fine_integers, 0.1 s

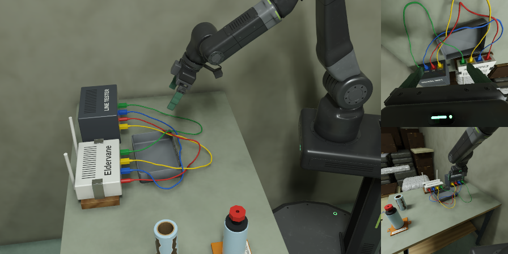R 602 101 206, 46 7 -88, -16 99 0, 110. Base. Camera 345 1195 939, 14 -78 -61, -98 -18 0
60207,10149,20559,-2201,26471,479,11000,0,0,0

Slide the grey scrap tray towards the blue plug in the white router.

done
